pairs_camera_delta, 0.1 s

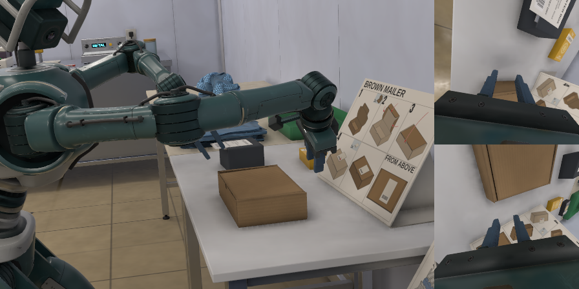R 216 36 1360, 10 68 73, -29 -68 68, 30. L -10 14 1668, 52 78 35, 81 -58 7, 38. Base. Camera 1302, -7 -97 -23

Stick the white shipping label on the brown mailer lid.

R: position x=+0 y=+0 z=+0 | L: position x=-15 y=-10 z=+55 rotation rx=+2.9 ry=+0.8 rz=-8.4
